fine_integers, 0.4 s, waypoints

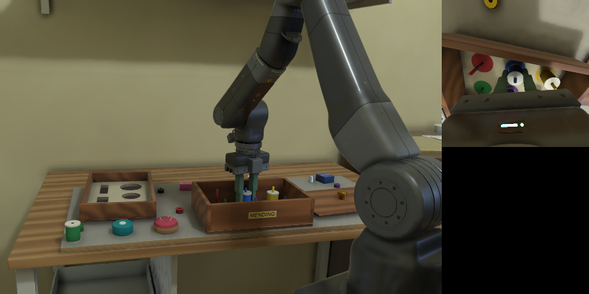R 538 -38 51, 0 0 -100, 0 -100 0, 29. Base. Camera -307 580 421, 82 -52 -22, -53 -85 4
53808,-3767,5108,31391,2,-43,2950,0,0,0

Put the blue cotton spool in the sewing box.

53798,-3776,4613,31395,1,-10,4249,12,5,-3
